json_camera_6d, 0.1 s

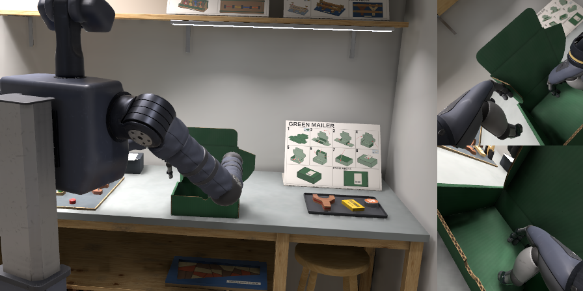R -10 223 1792, -3 97 24, -35 -24 91, 66, tips 14 5 124, 23 85 125, 6 86 125, -10 41 64, -21 40 58. L -161 86 1756, 7 84 54, -29 53 -80, 62, tips 15 -8 124, 23 -83 125, 6 -86 125, -10 -41 66, -21 -39 60. Base. Camera 1504, 3 -97 -23
{"right": {"position": [-0.010, 0.223, 1.792], "rotation": [-0.936, 0.055, -0.347, -0.350, -0.238, 0.906], "gripper": 0.066, "thumb": [0.014, 0.005, 0.124], "index": [0.023, 0.085, 0.125], "middle": [0.006, 0.086, 0.125], "ring": [-0.010, 0.041, 0.064], "little": [-0.021, 0.040, 0.058]}, "left": {"position": [-0.161, 0.086, 1.756], "rotation": [0.955, 0.101, -0.280, -0.290, 0.530, -0.797], "gripper": 0.062, "thumb": [0.015, -0.008, 0.124], "index": [0.023, -0.083, 0.125], "middle": [0.006, -0.086, 0.125], "ring": [-0.010, -0.041, 0.066], "little": [-0.021, -0.039, 0.060]}, "base": [0.000, 0.000, 0.000]}

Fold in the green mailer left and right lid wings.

{"right": {"position": [-0.010, 0.239, 1.793], "rotation": [-0.936, 0.047, -0.350, -0.351, -0.230, 0.908], "gripper": 0.067, "thumb": [0.015, 0.006, 0.125], "index": [0.023, 0.088, 0.125], "middle": [0.006, 0.088, 0.126], "ring": [-0.010, 0.041, 0.064], "little": [-0.021, 0.039, 0.058]}, "left": {"position": [-0.131, 0.089, 1.772], "rotation": [0.973, 0.091, -0.214, -0.224, 0.619, -0.753], "gripper": 0.062, "thumb": [0.015, -0.008, 0.124], "index": [0.024, -0.084, 0.125], "middle": [0.006, -0.085, 0.125], "ring": [-0.010, -0.040, 0.065], "little": [-0.021, -0.039, 0.060]}, "base": [0.000, 0.000, 0.000]}
